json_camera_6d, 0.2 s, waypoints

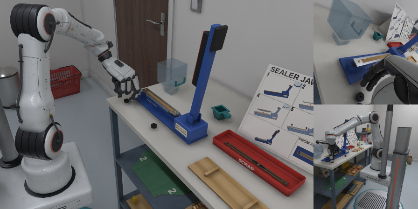R -146 -44 1290, -1 86 52, 93 20 -31, 42, tips 21 35 177, 34 99 178, 9 99 178, -14 57 94, -30 56 85. Base. Camera 670, 1 -86 -52
{"arm": {"position": [-0.146, -0.044, 1.290], "rotation": [0.370, -0.477, 0.797, 0.929, 0.200, -0.312], "gripper": 0.042, "thumb": [0.021, 0.035, 0.177], "index": [0.034, 0.099, 0.178], "middle": [0.009, 0.099, 0.178], "ring": [-0.014, 0.057, 0.094], "little": [-0.030, 0.056, 0.085]}, "base": [0.000, 0.000, 0.000]}

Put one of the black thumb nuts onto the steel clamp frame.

{"arm": {"position": [-0.146, -0.034, 1.296], "rotation": [0.370, -0.477, 0.797, 0.929, 0.200, -0.312], "gripper": 0.037, "thumb": [0.021, 0.039, 0.176], "index": [0.034, 0.097, 0.178], "middle": [0.009, 0.096, 0.178], "ring": [-0.014, 0.057, 0.093], "little": [-0.030, 0.055, 0.084]}, "base": [0.000, 0.000, 0.000]}
